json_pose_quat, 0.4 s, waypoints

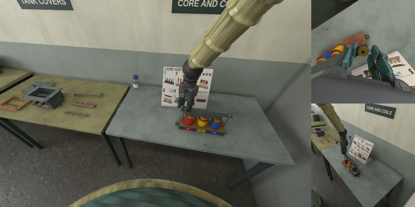R 639 -58 166, 0 -1 -100, 68 74 -1, 38. Base. Camera 132 15 643, 72 13 -68, 18 -98 0
{"arm": {"position": [0.639, -0.058, 0.166], "rotation": [0.004, 0.363, 0.932, -0.005], "gripper": 0.038}, "base": [0.000, 0.000, 0.000]}

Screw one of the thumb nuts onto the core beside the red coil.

{"arm": {"position": [0.640, -0.057, 0.166], "rotation": [-0.001, -0.054, 0.999, -0.007]}}
